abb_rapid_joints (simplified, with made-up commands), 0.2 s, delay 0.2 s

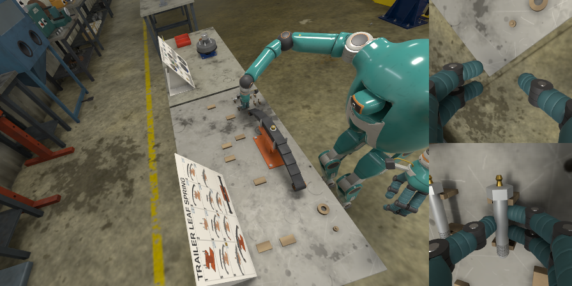R joints 88 72 -84 81 -103 81 122, 545 -451 33, 0 -35 -94, 0 94 -35, 7, tips 0 -11 144, 12 13 146, -12 13 146. L joints 90 111 -54 132 -82 86 -86, 388 372 254, 28 13 -95, -64 -71 -28, 35, tips 0 27 146, 12 -25 147, -12 -25 147. Torso joints 443. Base. Camera 840 476 864, -4 -64 -77, -95 26 -17
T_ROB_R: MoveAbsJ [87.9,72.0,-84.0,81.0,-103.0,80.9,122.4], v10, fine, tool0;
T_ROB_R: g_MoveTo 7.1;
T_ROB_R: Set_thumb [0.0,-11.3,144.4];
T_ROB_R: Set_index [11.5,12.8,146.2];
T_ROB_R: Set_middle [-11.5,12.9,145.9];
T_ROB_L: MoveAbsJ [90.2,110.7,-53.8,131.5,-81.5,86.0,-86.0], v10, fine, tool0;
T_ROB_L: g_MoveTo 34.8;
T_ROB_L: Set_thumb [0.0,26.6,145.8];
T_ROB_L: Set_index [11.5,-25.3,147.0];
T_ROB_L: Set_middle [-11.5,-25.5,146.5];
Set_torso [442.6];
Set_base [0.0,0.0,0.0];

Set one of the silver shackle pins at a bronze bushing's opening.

T_ROB_R: MoveAbsJ [89.8,74.4,-83.0,84.4,-102.1,83.8,123.0], v100, fine, tool0;
T_ROB_R: g_MoveTo 0.0;
T_ROB_R: Set_thumb [0.0,19.5,124.6];
T_ROB_R: Set_index [11.5,-13.9,132.3];
T_ROB_R: Set_middle [-11.5,-10.6,133.4];
T_ROB_L: MoveAbsJ [90.2,110.7,-53.8,131.6,-81.5,86.0,-86.0], v10, fine, tool0;
T_ROB_L: g_MoveTo 35.1;
T_ROB_L: Set_thumb [0.0,25.9,145.8];
T_ROB_L: Set_index [11.5,-24.5,147.0];
T_ROB_L: Set_middle [-11.5,-25.0,146.5];
Set_base [0.1,0.0,0.0];
